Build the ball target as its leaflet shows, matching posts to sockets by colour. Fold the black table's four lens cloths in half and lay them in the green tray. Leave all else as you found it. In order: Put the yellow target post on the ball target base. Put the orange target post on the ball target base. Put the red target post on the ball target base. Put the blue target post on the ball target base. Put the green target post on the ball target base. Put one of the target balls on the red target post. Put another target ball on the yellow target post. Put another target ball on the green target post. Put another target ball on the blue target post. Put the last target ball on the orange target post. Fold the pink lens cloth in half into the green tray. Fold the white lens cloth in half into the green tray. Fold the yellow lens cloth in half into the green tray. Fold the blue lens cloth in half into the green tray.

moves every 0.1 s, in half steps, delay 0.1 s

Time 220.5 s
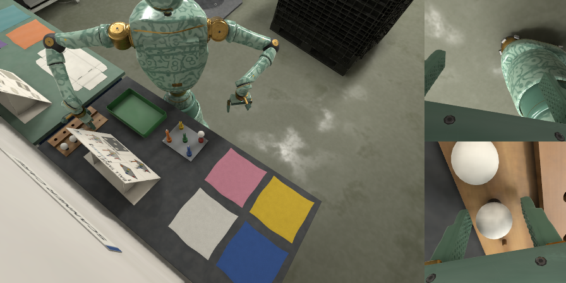C562 R332804433500600501419500559058e319701486 L551787460500600501402500483110e590720519

hold
hold
R500500502500500500460
R500500502500500500460
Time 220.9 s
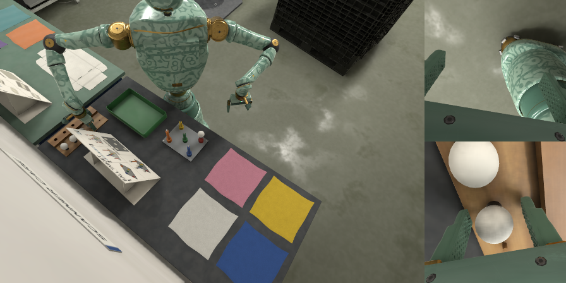C562 R332804433500600500419500559050e319701486 L551787460500600501402500483110e590720519

R500500500500500500460
R500500500500498500490
R500500500500498500490
R500500500500500500490
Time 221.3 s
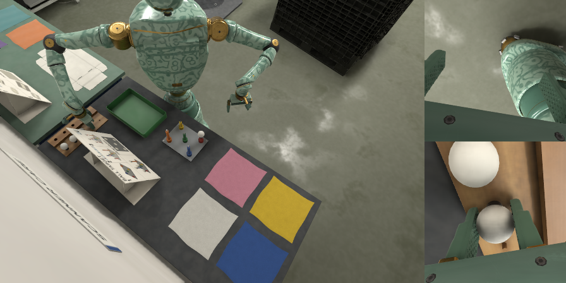C562 R332804433500600501419500558036e319701486 L551787460500600501402500483110e590720519

hold
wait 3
R500474500
R502446500
R506424501
